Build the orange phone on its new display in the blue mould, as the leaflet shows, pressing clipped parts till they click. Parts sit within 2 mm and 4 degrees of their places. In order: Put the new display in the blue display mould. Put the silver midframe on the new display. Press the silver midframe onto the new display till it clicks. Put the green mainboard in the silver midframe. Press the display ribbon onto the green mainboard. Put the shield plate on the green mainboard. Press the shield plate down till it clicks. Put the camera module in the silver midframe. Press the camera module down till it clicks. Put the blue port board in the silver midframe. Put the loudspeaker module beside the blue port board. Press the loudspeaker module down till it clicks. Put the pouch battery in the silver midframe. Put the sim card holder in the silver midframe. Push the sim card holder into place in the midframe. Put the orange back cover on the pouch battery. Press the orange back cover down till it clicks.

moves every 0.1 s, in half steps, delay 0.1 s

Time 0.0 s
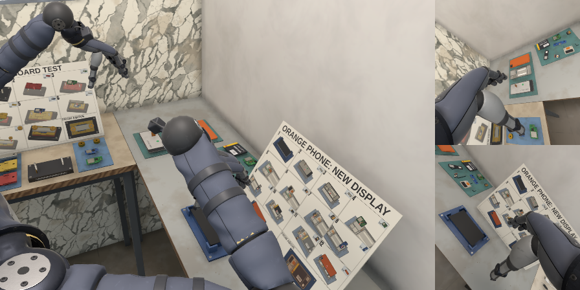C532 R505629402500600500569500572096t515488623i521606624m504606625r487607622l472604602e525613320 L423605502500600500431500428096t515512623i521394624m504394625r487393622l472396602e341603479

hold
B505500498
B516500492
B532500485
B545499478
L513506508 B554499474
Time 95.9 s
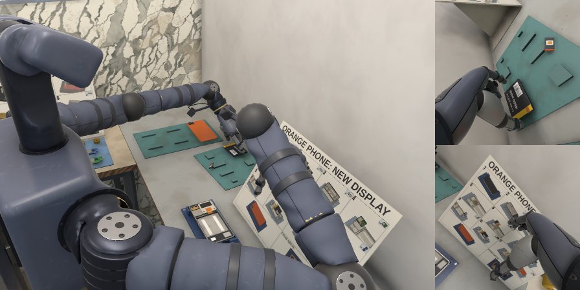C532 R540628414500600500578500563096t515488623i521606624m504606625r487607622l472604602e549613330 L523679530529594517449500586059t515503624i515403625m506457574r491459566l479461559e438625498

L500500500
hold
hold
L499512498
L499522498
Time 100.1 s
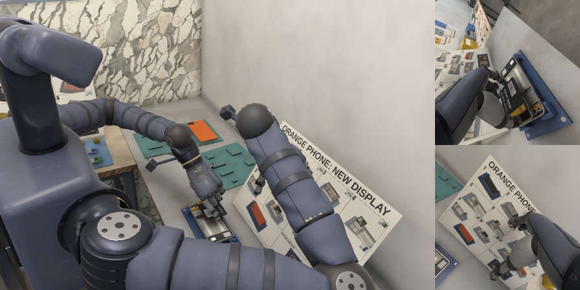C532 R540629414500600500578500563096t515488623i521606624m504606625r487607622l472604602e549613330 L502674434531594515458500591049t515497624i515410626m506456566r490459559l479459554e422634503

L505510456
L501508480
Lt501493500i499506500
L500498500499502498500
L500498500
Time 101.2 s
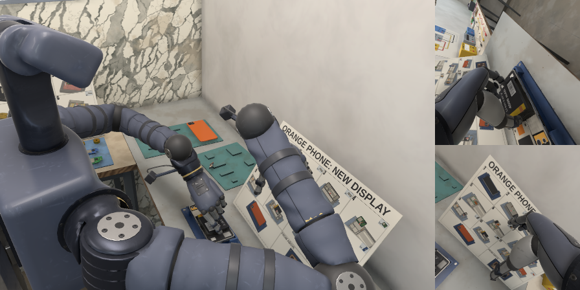C532 R540629414500600500578500563096t515488623i521606624m504606625r487607622l472604602e549613330 L503676428533593514459500591049t516496624i514409625m506456566r490459559l479459554e425636501

hold
hold
Lt500497500i501503500
Lt499500500i500501500
Lt500502500i500499500
Lt500503500i499497500
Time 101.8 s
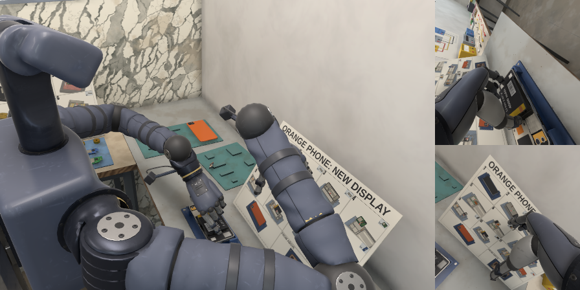C532 R540629414500600500578500563096t515488623i521606624m504606625r487607622l472604602e549613330 L502676428533593514460500592051t515497624i514408625m506456566r490459559l479459554e425636501

Lt501503500i500497500
Lt500502500
Lt500502500m500501503r500500502l500501502
Lm500501505r500501505l500502503
Lt499501500m500500506
Lm500500505r500501504l501501504
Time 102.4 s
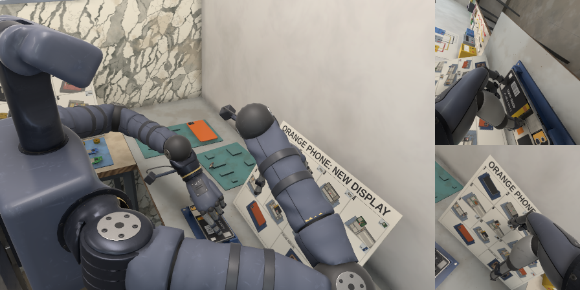C532 R540629414500600500578500563096t515488623i521606624m504606625r487607622l472604602e549613330 L502676428533593514460500592055t516501624i514406625m506457570r490459562l478460556e425636501

L500498500r500500502l501500502
L500492500r500500502
L500484500m500500501l500500501
L500480500
L500482500
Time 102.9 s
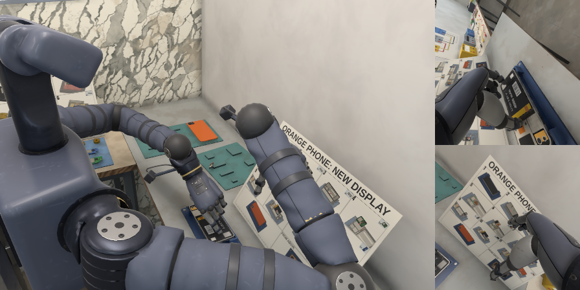C532 R540629414500600500578500563096t515488623i521606624m504606625r487607622l472604602e549613330 L503674428533593514460500592055t515501624i514406625m506457574r490460566l479461559e425635501

hold
hold
hold
L499492520500502497500t500494498i500508495e485486510
L498488544502506496500t501489492i501513487
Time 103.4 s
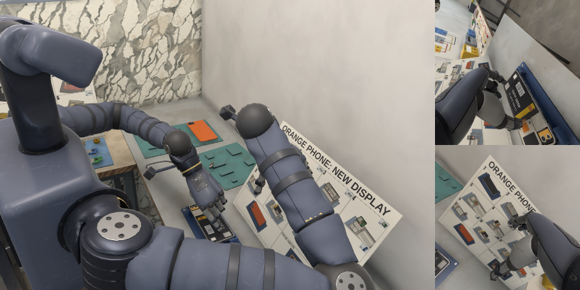C532 R540629414500600500578500563096t515488623i521606624m504606625r487607622l472604602e549613330 L502672428533593514460500592055t515501624i514406625m506457574r490460566l479461559e424634502

L499492572503512495500t500486485i501514483
L499502593503518492500t501489485i502510487
L499506606503520492500t501489489i501510494
L499510609503522492500t500496497i500500501
L498512608502522490500t500496498i500501499m500500498r500500498l500500498
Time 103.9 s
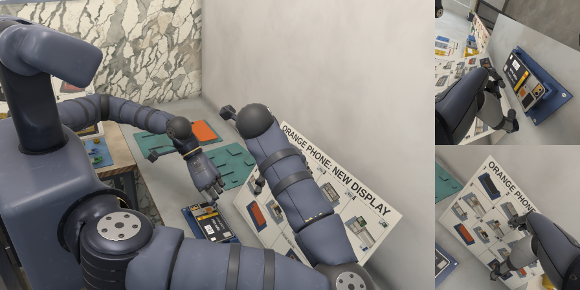C532 R540628414500600500578500563096t515488623i521606624m504606625r487607622l472604602e549613330 L502671451541590512473500596026t516482607i516426608m506457574r490460566l479461559e409629508

L499510606504522489500t501496499i501504499m499500500r499500500l501500500
L499510606504522489500t501496499i501506499r500500501l500500501
L499510606502522490500m500500501r500500501
L499512609502520490500t500498500
L500512608502520490500
